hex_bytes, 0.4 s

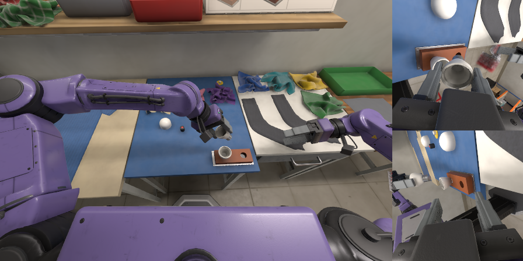R 357 447 252, -87 48 1, 48 87 0, 60. L 94 408 256, 62 79 0, 79 -62 0, 52. Base. Head 0 57. Camera 566, 0 84 54, 100 0 0

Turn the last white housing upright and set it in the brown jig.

7F68187F57F07E48025BD77091094AB078077FE7B2800800800800800
